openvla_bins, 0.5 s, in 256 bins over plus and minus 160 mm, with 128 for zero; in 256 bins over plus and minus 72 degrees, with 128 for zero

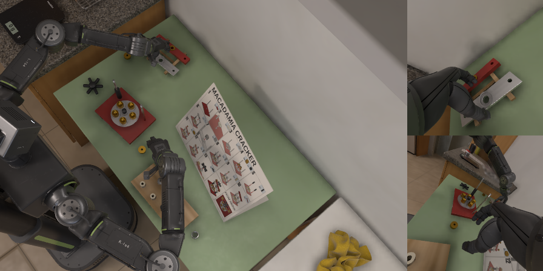R -175 64 1458, -19 28 94, -33 -92 21, 48, tips 13 9 105, 20 70 105, 5 69 105, -8 34 56, -18 33 50. L -175 -326 1685, -4 33 94, -66 70 -27, 64, tips 13 -1 105, 19 -77 106, 5 -78 105, -9 -34 55, -18 -33 50. Base. Camera 1550, 4 -33 -94

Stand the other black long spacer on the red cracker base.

144 220 112 127 137 125 152 128 128 128 128 128 128 128 128 128 128 128 128 128 128 128 128 128 128 128 128 128 202 128 128 128 128 128 128 128 128 128 128 128 128 128 128 128 128 128 128
